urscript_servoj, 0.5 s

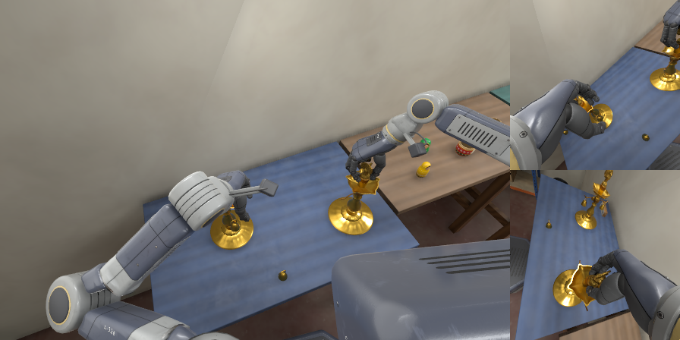R joints 59 99 -88 88 121 -72 -38, 475 -225 220, -14 -9 -99, 40 90 -14, 19, tips 15 29 124, 23 64 125, 6 64 125, -10 41 57, -21 40 52. L joints 47 84 -53 122 75 -98 59, 413 118 303, -3 -18 -98, -99 17 0, 44, tips 15 -17 124, 23 -76 125, 7 -77 125, -10 -40 66, -21 -39 60. Torso joints 545. Base. Camera 67 128 842, 63 -7 -77, -21 -97 -8
servoj([1.0340, 1.7320, -1.5421, 1.5280, 2.1053, -1.2541, -0.6698]) # right
rq_move(203) # right
set_thumb([0.015, 0.029, 0.124]) # right
set_index([0.023, 0.064, 0.125]) # right
set_middle([0.006, 0.064, 0.125]) # right
set_ring([-0.010, 0.041, 0.057]) # right
set_little([-0.021, 0.040, 0.052]) # right
servoj([0.8232, 1.4621, -0.9322, 2.1235, 1.3078, -1.7094, 1.0356]) # left
rq_move(138) # left
set_thumb([0.015, -0.017, 0.124]) # left
set_index([0.023, -0.076, 0.125]) # left
set_middle([0.007, -0.077, 0.125]) # left
set_ring([-0.010, -0.040, 0.066]) # left
set_little([-0.021, -0.039, 0.060]) # left
set_torso([0.545])
set_base([0.000, 0.000, 0.0000])

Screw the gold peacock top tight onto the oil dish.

servoj([1.1424, 1.7511, -1.4955, 1.8644, 1.5538, -1.1183, 0.6137]) # right
rq_move(243) # right
set_thumb([0.019, 0.052, 0.116]) # right
set_index([0.022, 0.052, 0.121]) # right
set_middle([0.006, 0.054, 0.121]) # right
set_ring([-0.010, 0.044, 0.055]) # right
set_little([-0.022, 0.042, 0.051]) # right
servoj([0.8237, 1.4601, -0.9345, 2.1239, 1.3049, -1.7080, 1.0345]) # left
set_ring([-0.010, -0.041, 0.066]) # left
